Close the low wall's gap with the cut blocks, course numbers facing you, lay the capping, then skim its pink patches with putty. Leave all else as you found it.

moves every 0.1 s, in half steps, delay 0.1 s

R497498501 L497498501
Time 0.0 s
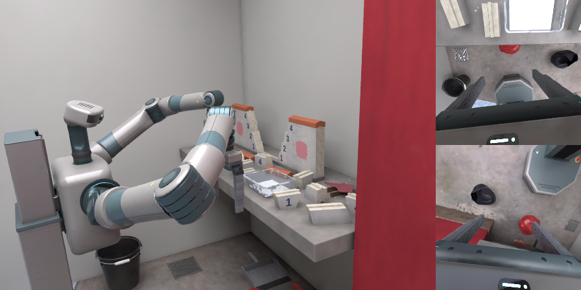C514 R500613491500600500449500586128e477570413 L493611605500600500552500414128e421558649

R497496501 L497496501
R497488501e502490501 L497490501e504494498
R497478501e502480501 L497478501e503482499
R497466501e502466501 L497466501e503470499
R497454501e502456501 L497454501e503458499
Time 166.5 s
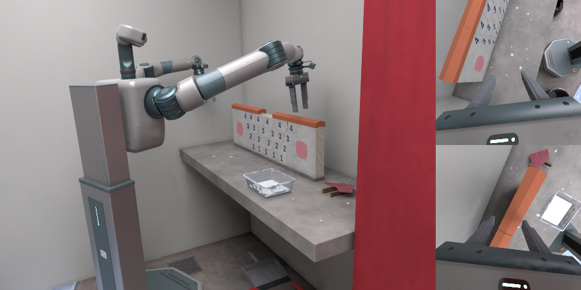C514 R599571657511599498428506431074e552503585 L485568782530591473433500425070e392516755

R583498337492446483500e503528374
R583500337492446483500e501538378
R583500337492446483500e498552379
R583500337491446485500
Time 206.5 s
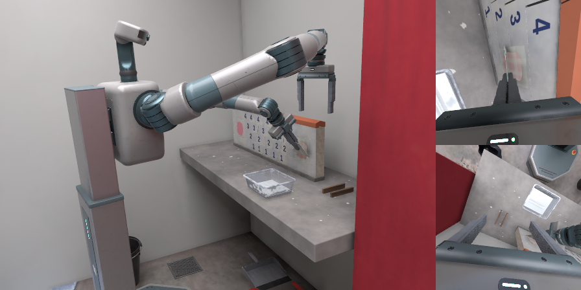C514 R591559574500600500433500574117e548505501 L590613637556579524573439532002e484549670

L503540507
hold
L503506507
L503486507
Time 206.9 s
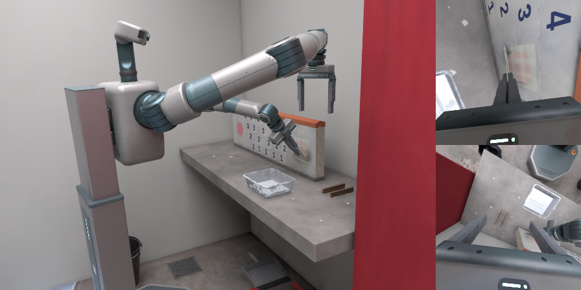C514 R591559574500600500433500574117e548505501 L590620637556579524573439532002e483553669

L503470507
L503456507
L501448506
L501444506
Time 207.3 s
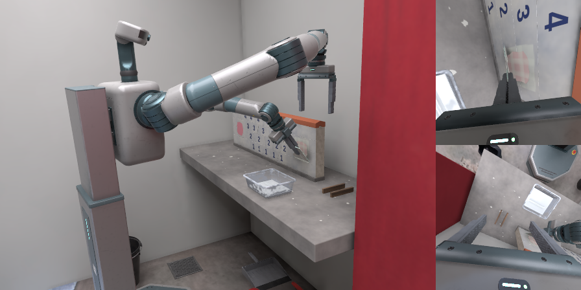C514 R592559574500600500433500574117e548505501 L590618637555580524573440532002e483551670

L504444505
L504446505
L504446505
L502446504
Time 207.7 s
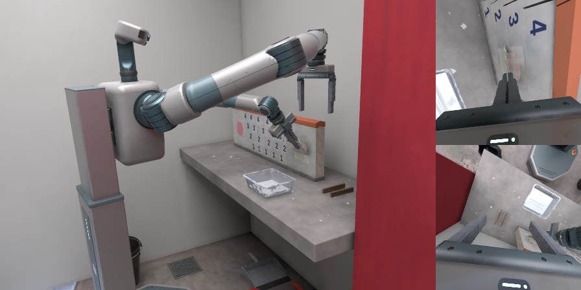C514 R591559574500600500433500574117e548505501 L590610637555580524573440532002e483547670

L502446504
L502446504
L504446505
L503448507
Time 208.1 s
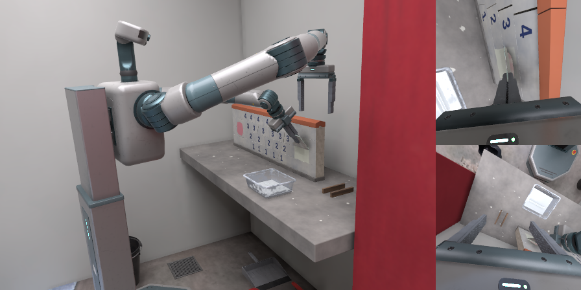C514 R591559574500600500433500574117e548505501 L590603637555580524573440532002e483543671

L503454507
hold
L504486505
L504508505
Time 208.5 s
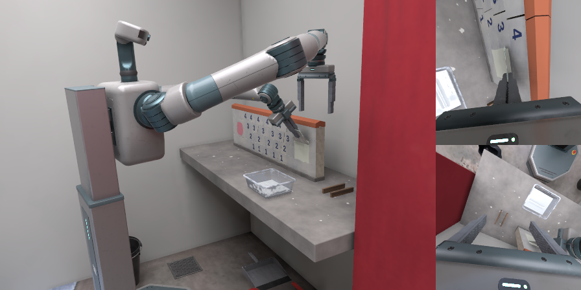C514 R591559574500600500433500574117e548505501 L590597637555580524573440532002e483539671

L504526505
L504540505
L504548505
L503548507
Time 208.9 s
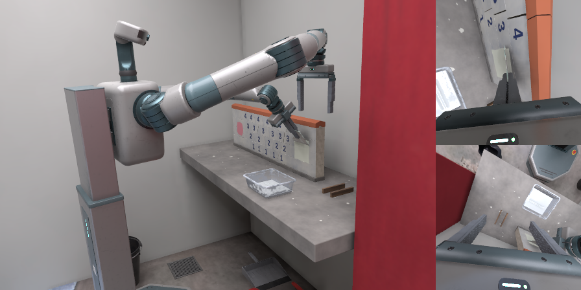C514 R591559573500600500433500574117e548505501 L590599637556579524573439531002e483541671

L503550507
L503550507
L503548507
L504548505
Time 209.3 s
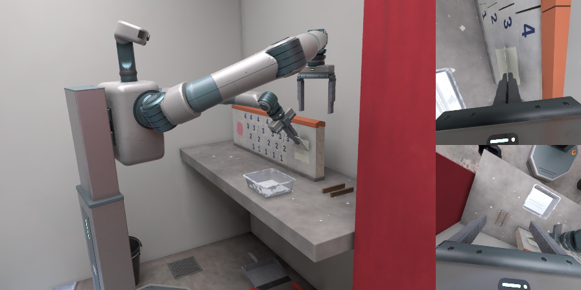C514 R591559574500600500433500574117e548505501 L590607637556579524573439531002e483545670

L504550505
L504550505
L503550507
L498546503
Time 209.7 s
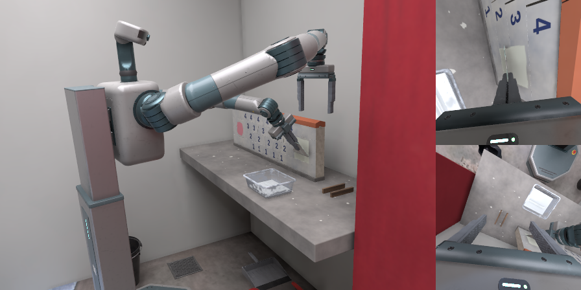C514 R591559574500600500433500574117e548505501 L590614637556579524573439532002e484549670

L490538501
L473526502
L443516504
L415506515
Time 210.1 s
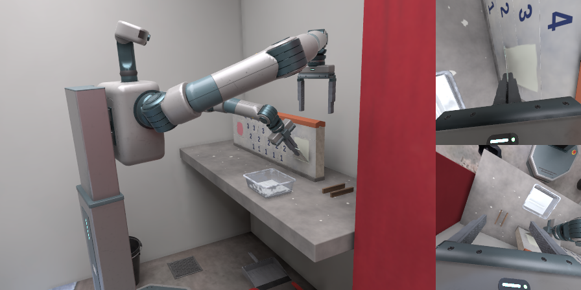C514 R592560574500600500433500574117e548505501 L589620637557579525572438531002e483553670

L394500533
L395498543
L411498544
L438500534
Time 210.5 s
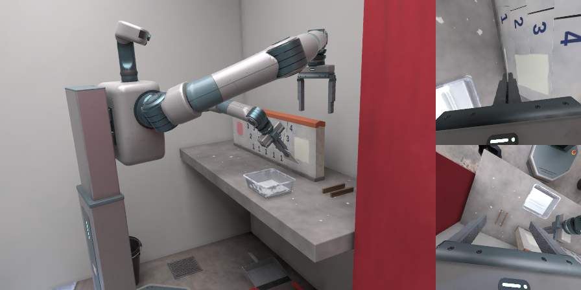C514 R591559574500600500433500574117e548504501 L576621640558578525572437531002e477553682

hold
hold
L492498502
hold
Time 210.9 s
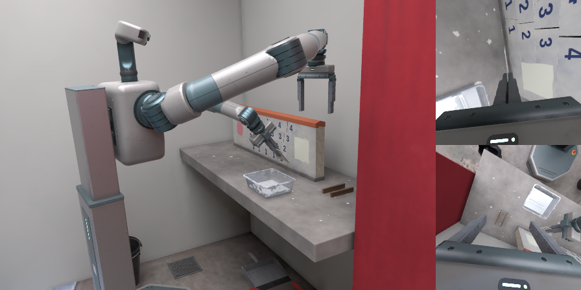C514 R592559574500600500433500574117e548505501 L569621644557578524572438531002e472553688

hold
hold
L489496488
L480496471499500502500
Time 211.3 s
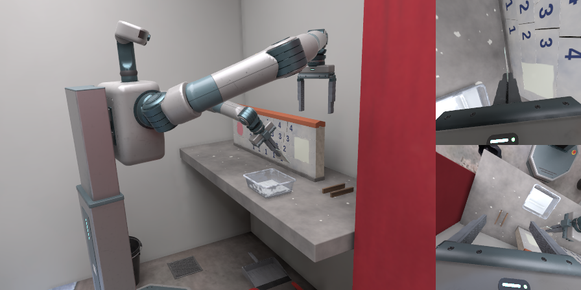C514 R591559574500600500433500574117e548505501 L569621644557578525572438531002e472553688

L462494441497500505500
L446494412496500507500
L430492385496500510500
L423492371495500511500
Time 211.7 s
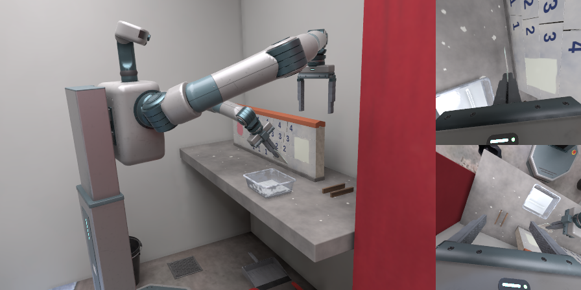C514 R592559574500600500433500574117e548505501 L565621637556580524573440532002e474553686

L418492364495500511500
L415492364494500513500
L416492367495500511500
L422492376495500511500
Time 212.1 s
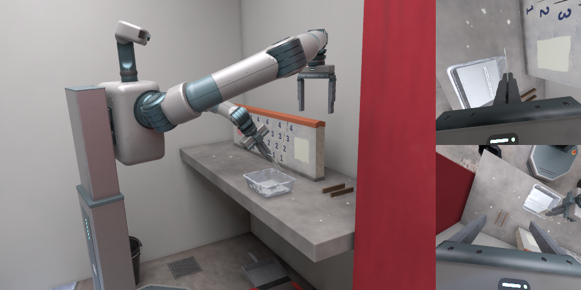C514 R592559574500600500433500574117e548505501 L553620617551583522576444533002e479553677

L436492399496500510500
L452494425
L471494456
hold
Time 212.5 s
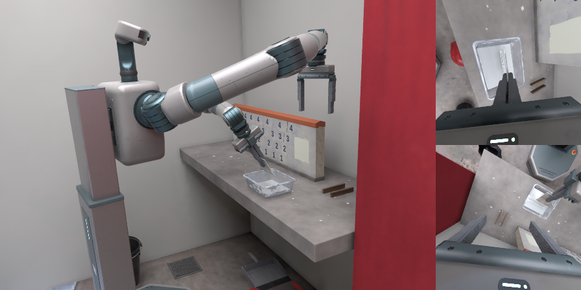C514 R592559574500600500433500574117e548505501 L543619600547586520579449534002e484554667

hold
L496498500
hold
hold
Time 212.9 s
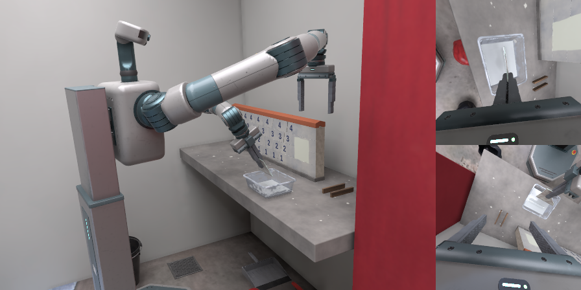C514 R592559574500600500433500574117e548505501 L542619598546587520579450534002e485554665

L497518501
L499542502
L501578503
L502604501499500502500
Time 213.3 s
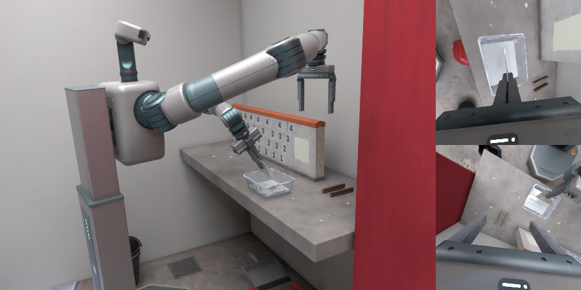C514 R591559574500600500433500574117e548505501 L542621598546587520579450534002e485556665

L502602501
L498584499
L497552501
L497526501
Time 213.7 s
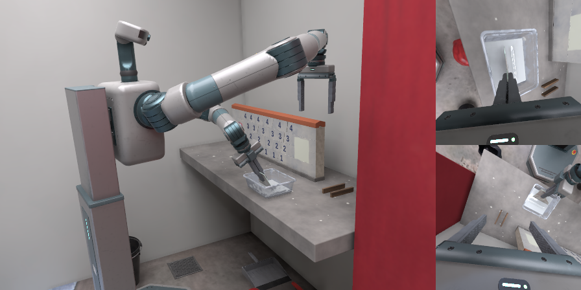C514 R592559574500600500433500574117e548505501 L542636598545587520580451535002e484564664

L505508503
L512504507
L515492510
L515476510
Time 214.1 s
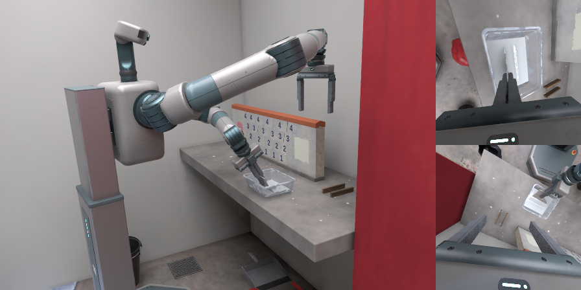C514 R591559574500600500433500574117e548505501 L543639598546587520579450534002e484566663

L506454506
L497432501
L486418496
L480414494
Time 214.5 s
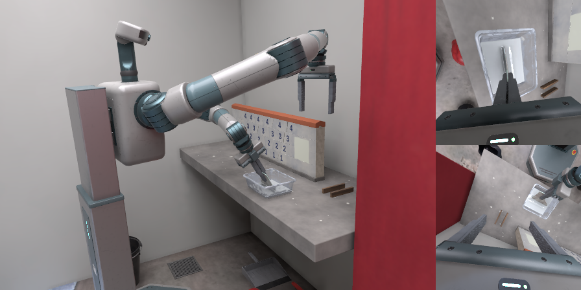C514 R592560574500600500433500574117e548505501 L545634599545587519580451535002e484563664

L481420493
L482434498
L486456515
L487476539501500498500
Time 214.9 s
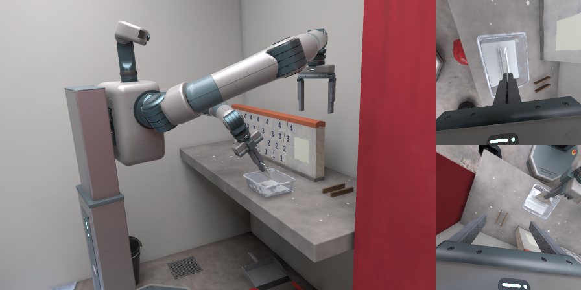C514 R591559574500600500433500574117e548505501 L542622598546587519580451534002e485556665

L486490583
L485496623502500497500
L482498656
L480500671502500497500
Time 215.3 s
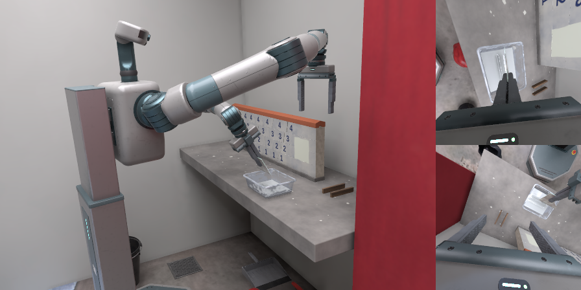C514 R592559574500600501433499574117e548505501 L541619607546586520579450534002e481554674

L478500678
L479500680502498497500
L478500682502498497500e388486626
L478500682502498497500e381488619
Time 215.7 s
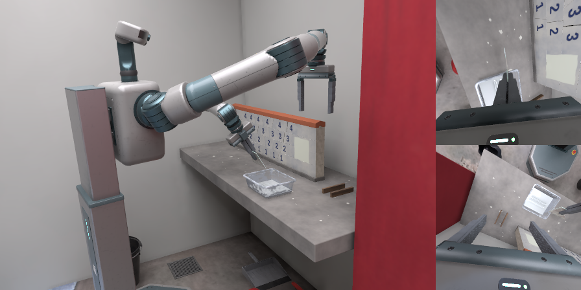C514 R591559574500600500433500574117e548505501 L538620633548586520579448534002e467552695

L478500682502500497500e377486609
L478500682501500494500e375488598
L480500683
L480498683503500495500
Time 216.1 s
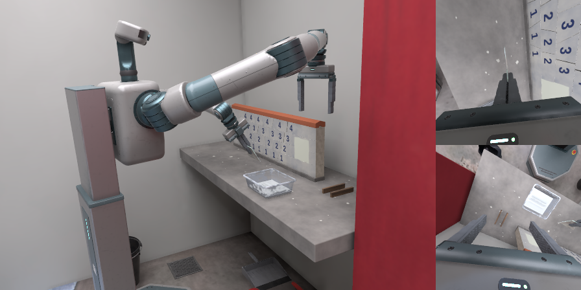C514 R591559574500600500433500574117e548505501 L535620661549585521578447534002e449550712

L480500683
L478500682502500497500
L478500682503498495500e389494549
L478500682e400494539
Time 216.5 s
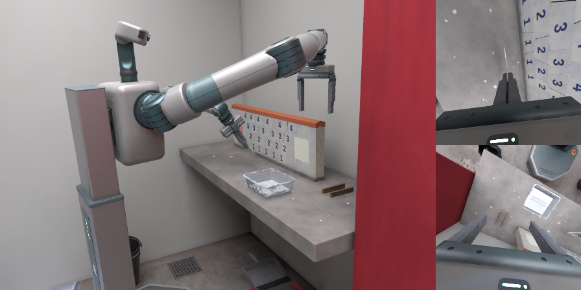C514 R591559574500600500433500574117e548505501 L532620689551583522577445533002e430549723

L480500683501498494500e410494531
L480498683e420492526
L478500682501500494500e433496520
L480498683
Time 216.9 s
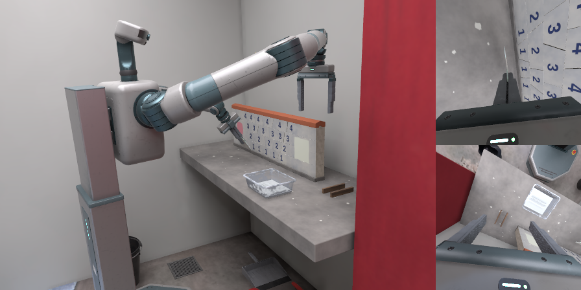C514 R591559574500600500433500574117e548504501 L529621717552582523575443533002e415547729

L480496683503500495500
L480498683503500495500
L478500682
L479500680503498495500
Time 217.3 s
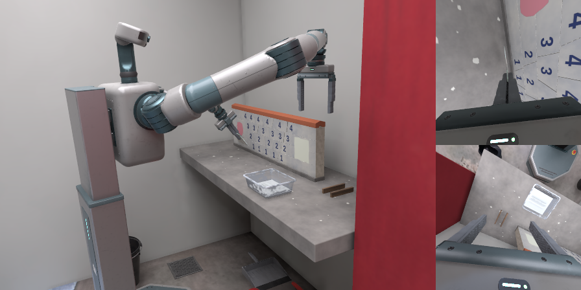C514 R591559574500600500433500574117e548505501 L526621744554581523574441533002e406547731

L480498679503498495500e514512497
L482496668503498495500
L484496639
L487498603504500498500
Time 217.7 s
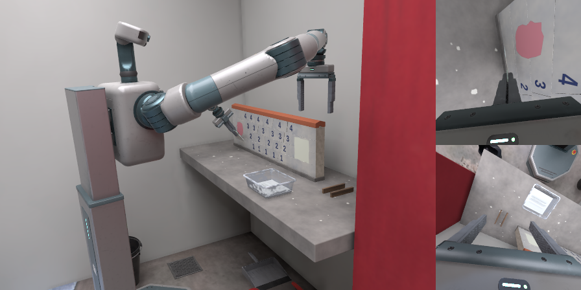C514 R591559574500600500433500574117e548505501 L523622772556580523573440533002e406549731

L493498560504500498500
L496498528
hold
hold
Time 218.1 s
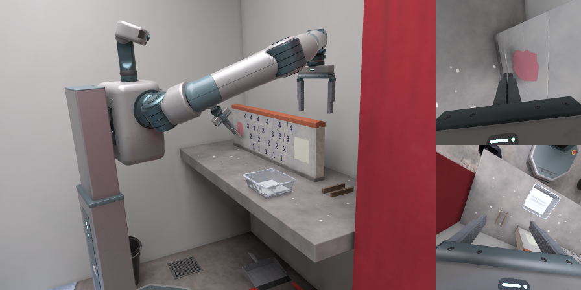C514 R591559574500600500433500574117e548505501 L522622785557579524572438532002e408551730

hold
hold
hold
hold
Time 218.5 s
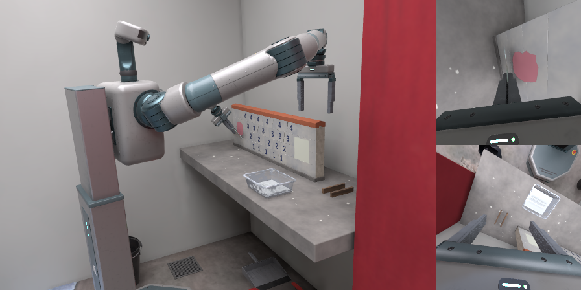C514 R591559574500600500433500574117e548505501 L522622785557579525572438532002e409551730

L499496497
L500496496
hold
hold
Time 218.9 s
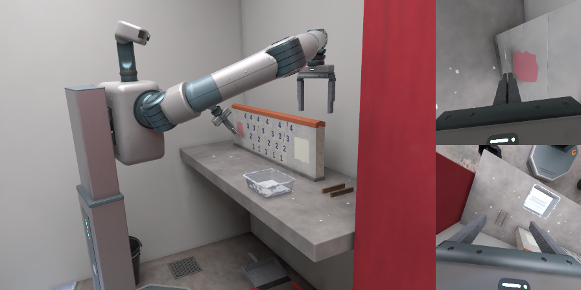C514 R591559574500600500433500574117e548505501 L522622785557579525572438532002e409551730

hold
hold
L503496499
L511494502
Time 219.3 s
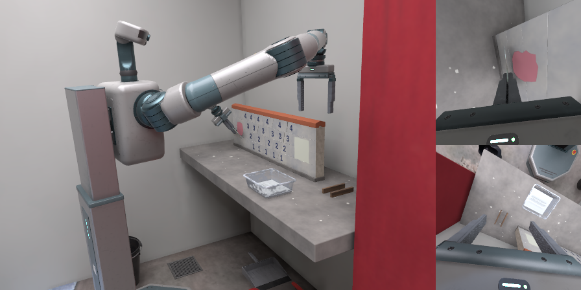C514 R591559574500600500433500574117e548505501 L522622785557579525572438532002e409551730

L516494505501500498500
L515494502
L511496502
L506496501
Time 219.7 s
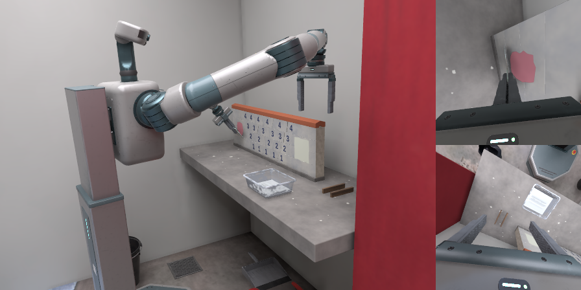C514 R591559574500600500433500574117e548505501 L524621786557578525572438531002e411552729

L506492501
L506482501
L504470500
L504458500
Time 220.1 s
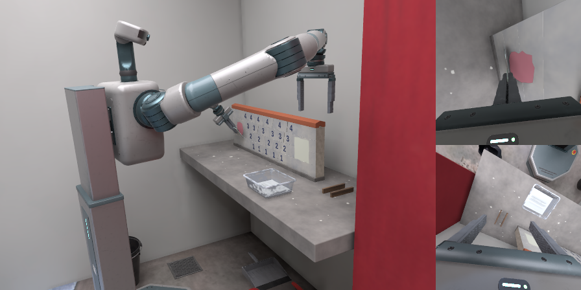C514 R591559574500600500433500574117e548505501 L524621786556579524572439532002e413551729

L503450499
L503446499
L503444499
L504444500
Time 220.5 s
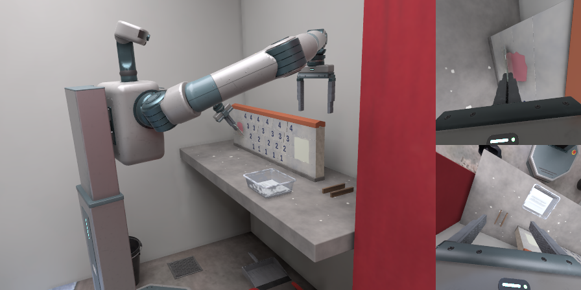C514 R591559574500600500433500574117e548505501 L524615786556579525573439532002e412549729

L504444500
L504444500
L503442499
L506442499
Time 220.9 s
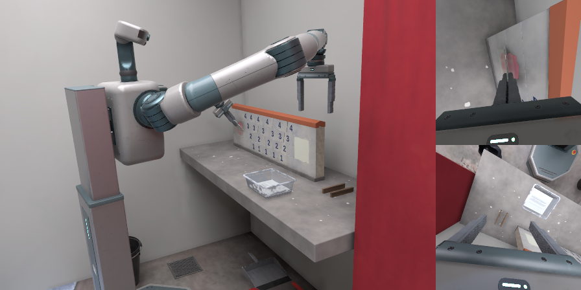C514 R591559574500600500433500574117e548505501 L524608786556579524573439532002e412545730

L506442499
L506442499
L504444500
L504450500
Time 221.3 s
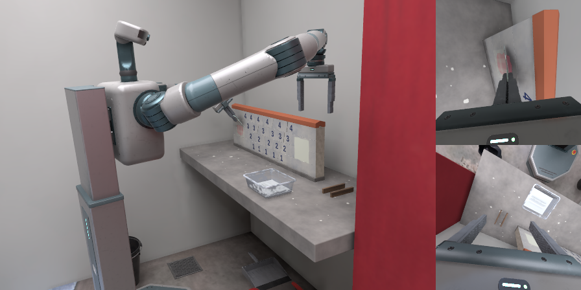C514 R591559574500600500433500574117e548505501 L525600786556580524573439532002e411542730

L504466500
L504486500
L506508499
L506526499
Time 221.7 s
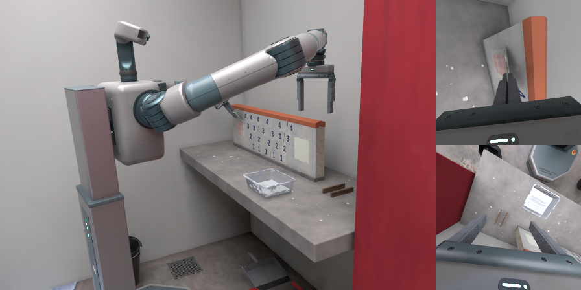C514 R591559574500600500433500574117e548505501 L525596786556579524573439532002e411540730

L506540499
L504550500
L506550501
L506550501
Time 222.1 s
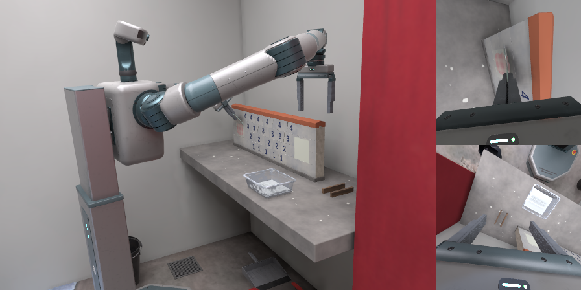C514 R591559574500600500433500574117e548505501 L524600786556579525572438532002e411542730

L506548499
L506548499
L506550499
L506550499
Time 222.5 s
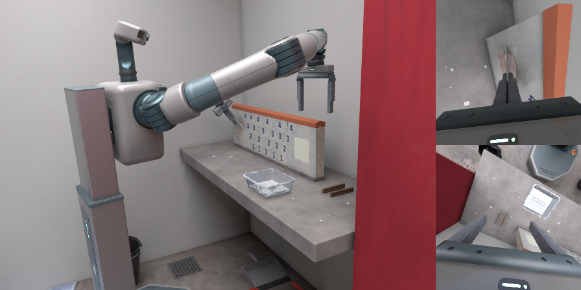C514 R591559574500600500433500574117e548505501 L524607786556579525572439532002e411546730

L506550499
L506550499
L506546499
L504542500
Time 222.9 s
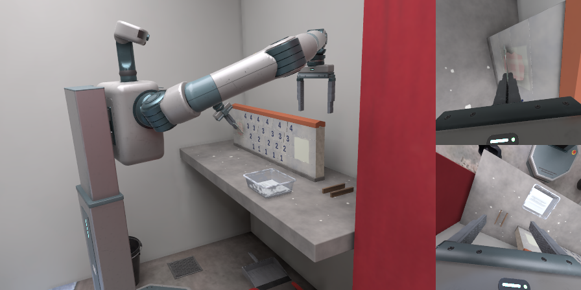C514 R591559574500600500433500574117e548505501 L524615786556579525572439532002e412550729

hold
L504506500
L506484499
L506466499
